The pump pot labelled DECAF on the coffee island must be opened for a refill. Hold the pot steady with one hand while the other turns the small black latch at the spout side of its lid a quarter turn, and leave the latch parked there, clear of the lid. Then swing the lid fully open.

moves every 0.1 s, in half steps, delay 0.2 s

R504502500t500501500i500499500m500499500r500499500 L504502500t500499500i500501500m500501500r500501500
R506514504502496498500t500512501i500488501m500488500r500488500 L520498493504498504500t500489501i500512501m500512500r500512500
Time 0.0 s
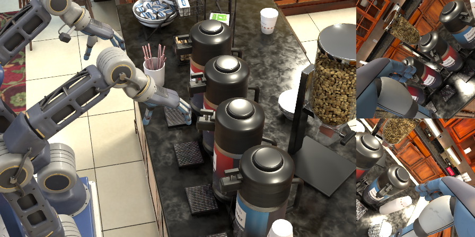C544 R489736494500600500598500519080t513490603i518589604m503590605r489590602e403729452 L444739561500600500402500481081t513510603i518411604m503411605r489410602e364737521

R508530508504488496500t500511501i500486501 L545492484508496510500t500488501i500514501r500512500
R507548520506480492500t500513500i500487500m500488500r500489500 L573486475515496519500t500486500i500513500m500512500r500511500
R504564538509472486500t500505500i500499500m500499500r500494500 L593482470521496523500t500488500i500511500m500512500r500512500
R502572556509470484500t501519499i500491500m500494499r500495500 L601482470525496521500t500487500i500512500m500512500r500512500
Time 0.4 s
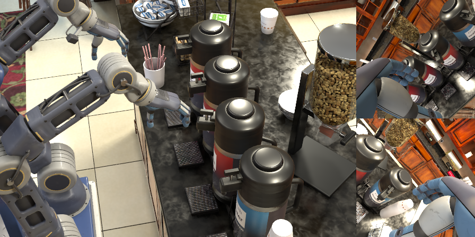C544 R490742496503600503596496527062t513502604i518575605m503578605r489578602e400730450 L452737558493600506402494479062t513498604i518425605m503423605r489422602e372734520

R495572570505468482500t500507500i500496500m500498500 L595486476525500519500t500492500i500510500m500512500r500512500
R489568582501470480500t501519498i500488499m500493500r500498500 L585492486523506515500t500495500i500505500m500505500r500505500
R484566587497472478500t500493500i500503500m500498500 L574498493519510513500t500497500i500503500m500505500r500505500
R482562593495474478500m500499500 L564504499516514509500t500497500
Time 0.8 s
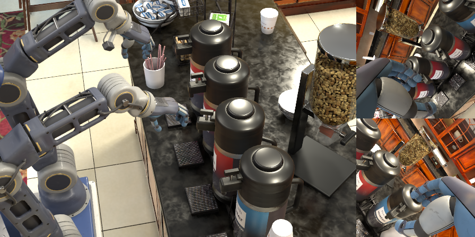C544 R489756510515599508586483548042t513515604i518568605m503573605r490573602e397731446 L471734554479595524404484477038t513487604i518437605m503436605r490435602e392729522

R482558595491476478500i500506500 L558510502514518505500i500503500m500502500r500502500
R484556595489476478500 L552516508510522502500t501488498i500508499m500504499
R484556595487478475500 L546524512506526502500t500499500i500499500m500500499
R486554592485480473500 L541530514502530500500i500497500m500499500
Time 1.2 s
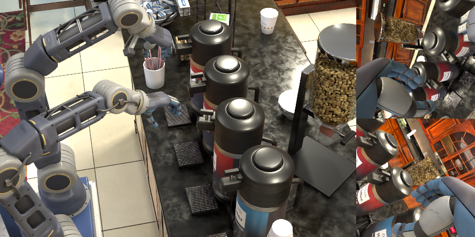C544 R485769530530595506572473564052t513507604i518572605m503572605r490573602e399730451 L483735554479591536402482488029t513482604i518441605m503439605r490438602e401728524

R489550584485482475500 L537532514500532500500
R493546572485484477500 L531534515496532500500
R497542562485486477500 L527534515494532498500
R500538554485488479500 L523534515492530498500
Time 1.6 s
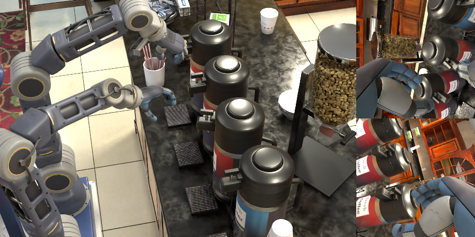C544 R483779548547588500557470576052t513507604i518572605m503572605r490573602e403729461 L491741557487591540402482510032t513483604i518438605m503439605r490438602e403728525

R500536546485490481500e555496522 L521534513492528500500
R502534542485490481500e577496515 L521536513490530500500
R504534540485490481500 L521540513490532500500
R510532538487492481500 L521542513488532499500
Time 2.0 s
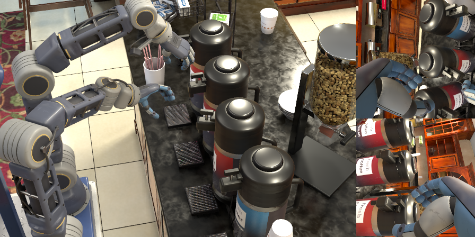C544 R483786558559581494547472584052t513507604i518572605m503572605r490573602e416728467 L496748560497593536407484533032t513483604i518438605m503438605r490438602e405728527

R510534536487492479500 L523544513486534499500
R513534533485492479500 L523544513486536499500
R513534527483492481500 L521544513484536501500
R515532523485492481500 L520544511484534501500
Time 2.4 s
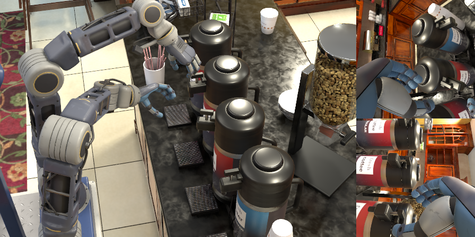C544 R485792565570570490538475589052t513507604i518572605m503572605r490573602e437731472 L500757562505596527418489556032t513483604i518438605m503438605r490438602e411728529

R517532519485494481500e547522532 L520546511484534501500
R519532515485494481500e543522530 L522546511484536501500
R519532513487494483500 L524546511484536501500
R520530511487494483500 L522546511484534501500
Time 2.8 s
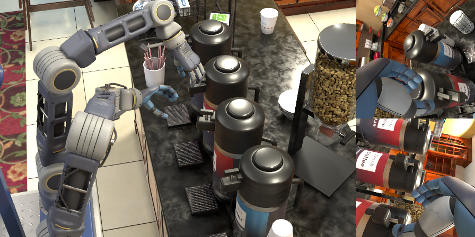C544 R488798569580559486530481593052t513507604i518572605m503572605r490573602e448736479 L504766564509599513436496577032t513483604i518438605m503438605r490438602e422730534

R522530507487496483500 L520546509484534501500
R524530505487496483500 L520546507484534503500
R524530503485494485500 L522548507484534503500
R524530501487496485500 L522548507484534503500
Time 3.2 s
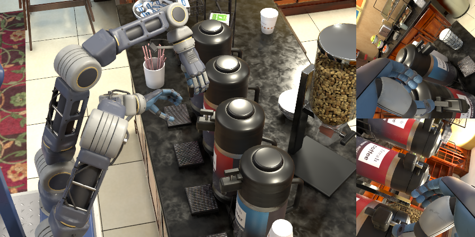C544 R493804571587547484525487596052t513507604i518572605m503572605r490573602e454740485 L508776565510600499457505590032t513483604i518438605m503438605r490438602e434734541

R524528499487496485500 L522546507486534501500
R526528497487496485500 L522546507486534503500
R526526495487496485500 L522548505484534503500
R524526495489496486500 L520544505486532503500
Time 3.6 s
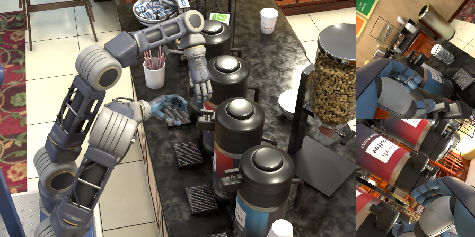C544 R498809571592535483520495598052t513507604i518572605m503572605r490573602e458743489 L512785566506599486481515597032t513483604i518438605m503438605r490438602e446742549

R522522495491496488500 L518536505488526501500
R516516497 L514524503492518502500
R508506498498500498500
hold
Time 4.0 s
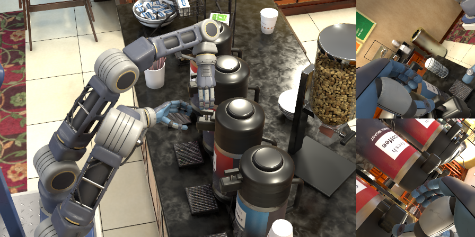C544 R502813570595526483518500598052t513507604i518572605m503572605r490573602e461746491 L515792567500597476500524597032t513483604i518438605m503438605r490438602e455750555

hold
L502504500
hold
hold
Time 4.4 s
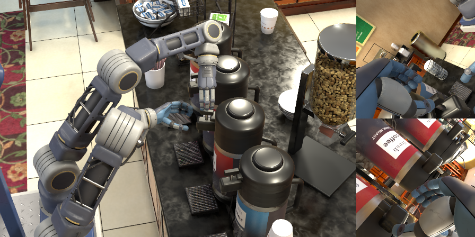C544 R502813570595526483518500598052t513507604i518572605m503572605r490573602e461746491 L515793567500597476501524597032t513483604i518438605m503438605r490438602e455750555

R506504500 L504502500
hold
hold
hold
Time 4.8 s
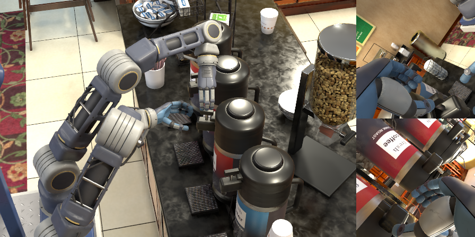C544 R502813570595526483518500598052t513507604i518572605m503572605r490573602e461746491 L515793567500597476500524597032t513483604i518438605m503438605r490438602e455750555

R510506498 L504506500
R520508495 L504508500
R532510493500498500500 L502510500
R538510494t500506500i500495500m500495500r500494500 L502512500
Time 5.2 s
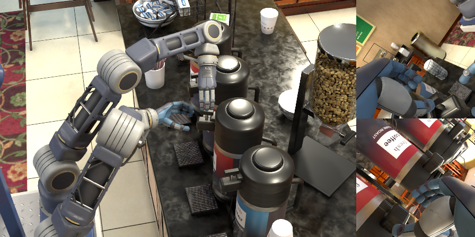C544 R504814569595526483518500598052t513507604i518572605m503572605r490573602e462747491 L515793567500597476500524597032t513483604i518438605m503438605r490438602e455750555

R540512494r500490500 L504512500
R538510494t500506500i500495500m500495500r500495500 L504512500
R532510495t500505500i500495500m500495500r500495500 L502512500
R524508497i500495500m500495500 L502510500
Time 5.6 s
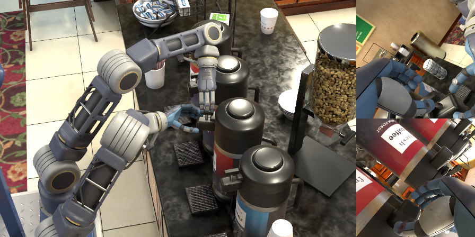C544 R512816568595526483517500599043t513512604i518567605m503567605r490565602e465748489 L515795567500597476500524597032t513483604i518438605m503438605r490438602e455750555

R516506497i500498500m500499500 L504506500500498500500
Rt501515498i500492499m500496499
Rt500504500i500497500m500498500
Rt500512498i500492499m500495499r500495500 L502502500
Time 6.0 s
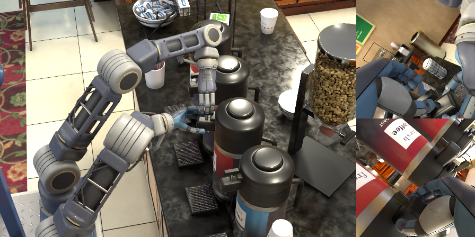C544 R515816567595526483517500599032t513518604i518563605m503563605r490563602e466749488 L515796567500597476500524597032t513483604i518438605m503438605r490438602e455750555

Rt502524492i499485496m500492498
Rt504534485i499479493m500489496r500494498
Rr500493498
Rt504535484i500477493m501487496
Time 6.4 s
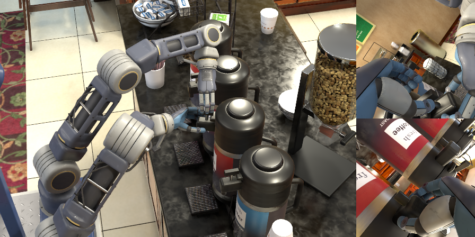C544 R515816567595526483517500599028t513520604i517561605m503561605r489561603e466749488 L515796567500597476500524597032t513483604i518438605m503438605r490438602e455750555

Rr501494499
hold
hold
hold
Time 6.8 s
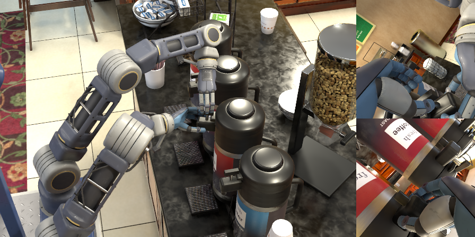C544 R515816567595526483517500599028t513520604i518560605m504561605r490561602e466749488 L515796567500597476500524597032t513483604i518438605m503438605r490438602e455750555

L504504500
L506504500
hold
hold
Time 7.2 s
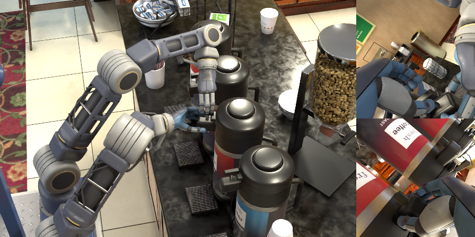C544 R515816567595526483517500599028t513520604i518560605m504561605r490561602e466749488 L515796567500597476500524597032t513483604i518438605m503438605r490438602e455751556

hold
L502506498
L502512498
L502516498500498502500
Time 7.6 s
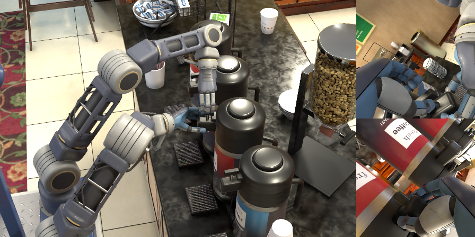C544 R515816567595526483517500599028t513520604i518560605m504561605r490561602e466749488 L515797567500597476500524597032t513483604i518438605m503438605r490438602e455750555

L504520498t500499500r500502500
L504518500500498500500t500493499i500504500m500502500
L502514500500498500500t500498500i500502500r500502500
Lt501492498i500505499m500503499
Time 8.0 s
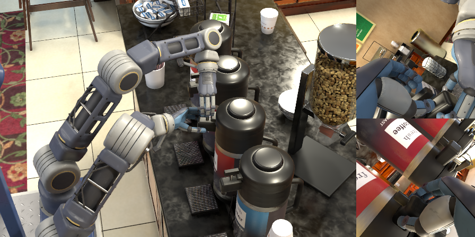C544 R515816567595526483517500599028t513520604i518560605m504561605r490561602e467749488 L515800567500597476498524597030t513481604i518439605m503439605r490439602e456751555

Lt500502500i500501500m500501500
Li500499500
Lt500499501i500503500m500504500r500505500
Lt500497501i500504500
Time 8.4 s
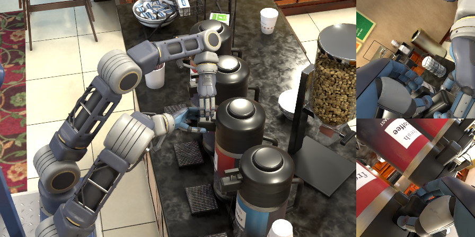C544 R515816567595526483517500599028t513520604i518560605m504561605r490561602e467749488 L515800567500597476498524597025t513479604i518442605m503441605r490440602e455750555

R498502502 Lm500505500r500505500
Lt500496500i500504500m500504500r500505500
Lt500496500i500504500m500504500r500505500
Lt500495500i500504500m500504500r500503500
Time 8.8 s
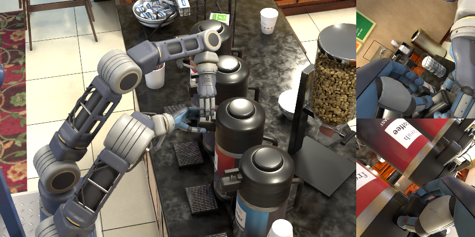C544 R515816567595526483517500599028t513520604i518560605m504561605r490561602e467749488 L515800567500597476498524597017t513476605i518446605m504446605r490446602e455750555

Lt499500500i500504500m500504500r500500499
Li500504500m500504500
L504504500t500501499i500504500m500499500
Li500505500m500499500
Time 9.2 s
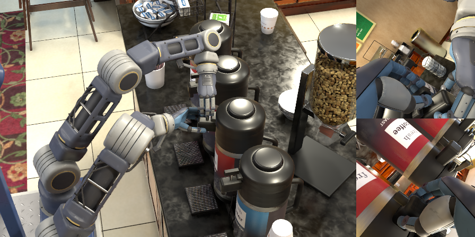C544 R515816567595526483517500599028t513520604i518560605m504561605r490561602e467749488 L515800567500597476498524597012t512475605i518451605m503450605r489446602e455750555

Li500505500
Lt501491498i500504498m500503499
Lt502477492i499511494m500507497r500503499
Lt504466484i498518490m500511495r500505499
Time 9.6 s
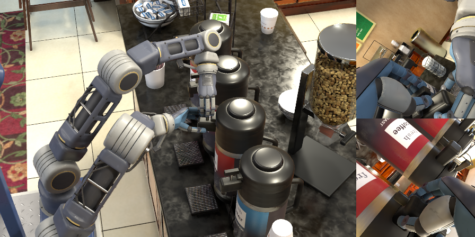C544 R515816567595526483517500599028t513520604i518560605m504561605r490561602e467749488 L515800566500597476498524597011t513475604i518454606m503450605r489446602e456750555

Rt505536483 L502502500500492500500r501505498
L502502498500478500500t505468483i498519490r501506498
L502502496500468500500t505467482i497520489m501511495
L502502496500466500500
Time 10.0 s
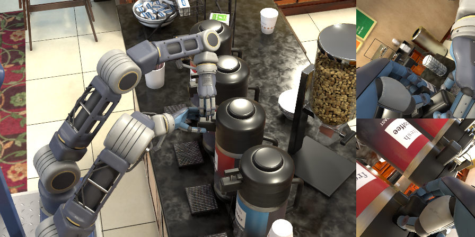C544 R515816567595526483517500599028t514520604i518560605m504561605r490561602e466749488 L515801566502597476491524597007t512472604i519454605m503451605r490447602e454749554

L502500498500466500500t503474487i498518491m501509496r500503499
L502500498500466500500t502477490i498516493m501507497
L502502498500464500500t503475489i498517492m501508496
L502502496500464500500t502476489i497516492e471476473
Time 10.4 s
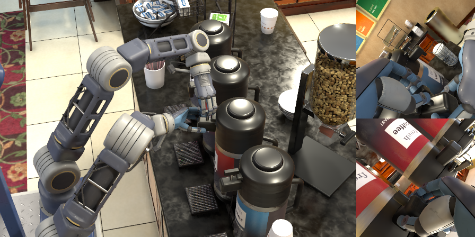C544 R515816567595526483517500599027t514520604i518560605m504561605r490561602e466749488 L516801566508597477467524591007t513471604i519453605m503451605r490449601e447743551

L502502496500466500500t502476490
L502502496500466500500i494514493
L502502498500466500500t503471486i493514492
L502502498500466500500t502474489i494513494m501507497r500503499
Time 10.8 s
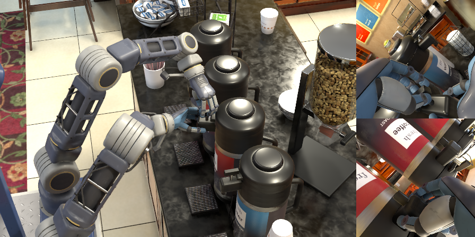C544 R515816567595526483517500599027t514520604i518560605m504561605r490561602e466749488 L516801565514597480445524580007t513473604i523455604m503451605r490448602e441739545

L502500498498466500500t502475489i497515493
L502500496498466500500t502476490
L504500496500466500500t503473487i496518491m500509496r500504499
L504500498500466500500t504470485i497520490m500510495
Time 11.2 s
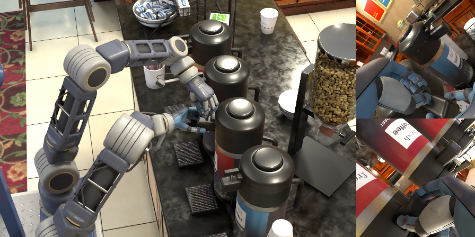C544 R515816567595526483517500599027t514520604i518560605m504561605r490561602e466749488 L516801564518597484426524563007t513472604i519453605m504451605r490448602e434735541

L504502498500466500500t503471485i497519490
L504500498500466500500t502477489i498516492m501508496
L504500498500466500500t502477490r501503499
L506500498500466500500t503473488i497518491m501509496r501504499
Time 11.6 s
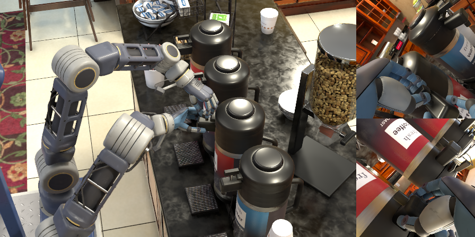C544 R515816567595526483517500599027t514520604i518560605m504561605r490561602e466749488 L516801564521597489413524543007t513471604i520453605m503451605r489449602e428732537

L506500498500466500500t504469484i494519490m500510495r501505498
L506500498500464500500t503470485i496518490m500509495
L504500498500464500500t502476490i499516493m500507497r500503499
L504500498500466500500
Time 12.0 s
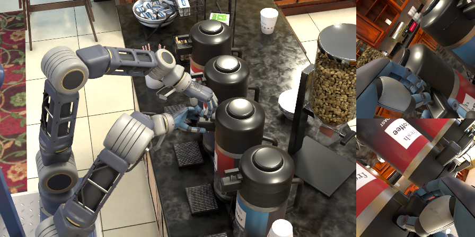C544 R515816567595526483517500599027t514520604i518560605m504561605r490561602e466749488 L517801564523597495405524519007t514471604i517453605m503452605r490450601e421730533

L504500500500474498500t501488496i501509497m501504499r500501500
Lt502499500i503501500m500501500r500501500
L504500502502496500500t502501499i502498500m500498499r501499499
Rt504536483m499488497 Lt501503499i501495500m500496499r501497499
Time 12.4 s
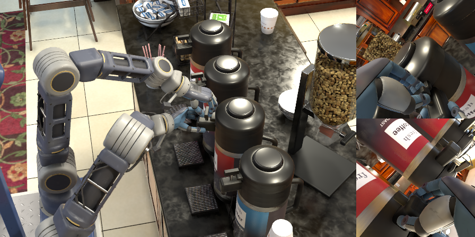C544 R515816567595526484517500599027t514520604i518560605m504561605r490561602e466749488 L517800564525597499403525501009t512473604i516453605m503451606r490448602e418729531

L502502500500500500500t501503500i501495500m500496500r500496499
Lm500497500
Lt500501500i500496500r500499500
Li500497500m500499500r500501501
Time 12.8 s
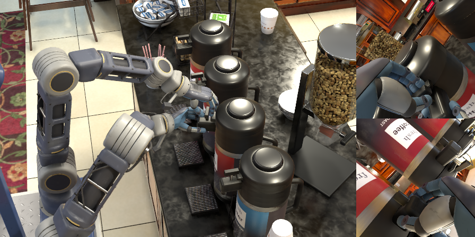C544 R515816567595526483517500599028t514520604i518560605m503561605r490561602e466749488 L518800564525597499403525501017t513477604i517448605m503447605r490444601e418729531

L502496498500506500500t499500500m500499500r500501501
L500482500500516502500
L498472502500524502500
L494472504500528500500r500499500
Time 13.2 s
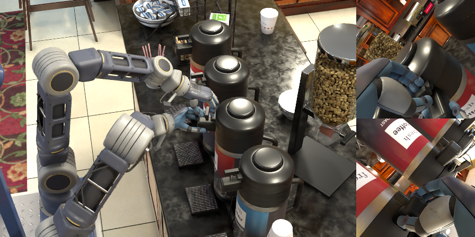C544 R515816567595526484517500599028t514520604i518560605m503561605r490561602e466749488 L517798564524597498403524506020t513477604i517445605m503445605r490445602e418729531

L492478504500528500500
L494484504500524500500
L498492502500516500500
L500498502
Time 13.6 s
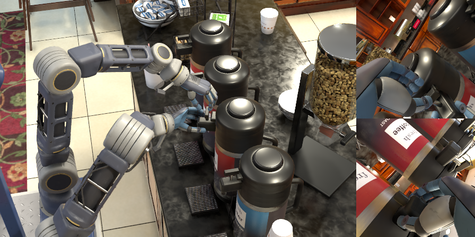C544 R515816567595526484517500599028t514520604i518560605m503561605r490561602e466749488 L515793564523597494406524525020t513477604i517445605m503445605r490444602e419730533

hold
hold
hold
Lt500500501i500498501
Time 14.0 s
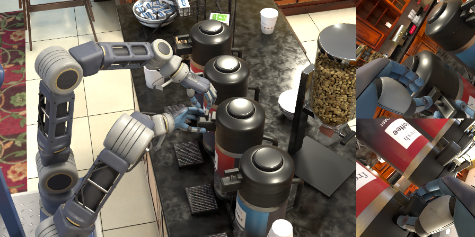C544 R515816567595526484517500599028t514520604i518560605m503561605r490561602e466749488 L515792565523597493407524528020t513477604i517445605m503445605r490444602e419730533

Lt500507502i500490502m501505497r500504498
Lt500519502i498478501m501517480r501516487
Lt500528499i496472498m502518466r502523469
Lt500526497i496477496m501510469r501517462
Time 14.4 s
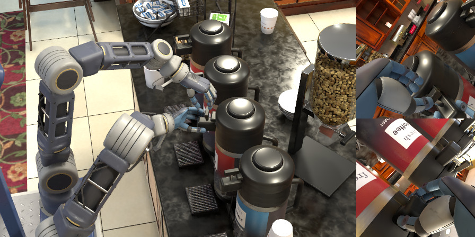C544 R515816567595526484517500599028t514520604i518560605m503561605r490561602e466749488 L515792565523597493407524528029t512485606i517434607m504453598r490451598e419730533

Li498487497m501500481r501506471
Lm500501492
Li499499500m500501495r500500495
Lm500501496r500499496
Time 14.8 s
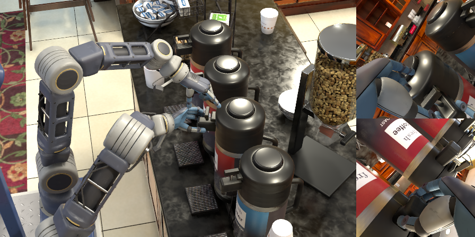C544 R515816567595526484517500599028t514520604i518560605m503561605r490561602e466749488 L515792565523597493407524528060t512510603i513411604m505463566r492467559e419730533

L504502500502504500500t500484501i499512501
L506504500504512498500
L508506500506522496500t500486501i500513501
L508506500510530494500t500497500i500505500
